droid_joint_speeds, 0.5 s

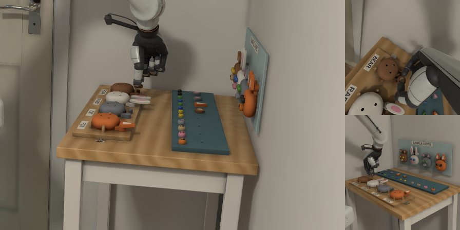R joints 2 25 104 29 52 -107, 619 90 34, -5 -8 -100, 46 88 -9, 11, tips 24 43 155, 25 88 157, 9 63 92, -14 59 82, -31 58 75. Torso joints 435. Base. Camera 6 -1567 460, 39 88 -28, 92 -38 8

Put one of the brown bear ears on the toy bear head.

[0.00, 0.04, 0.00, 0.02, -0.04, 0.03, 1.00, 0.000, 0.000, 0.000, 0.000, 0.000, 0.000, 0.000, 0.000, 0.000, 0.000, 0.000, 0.000, 0.000, 0.000, 0.000, 0.000, 0.000, 0.000, 0.000]
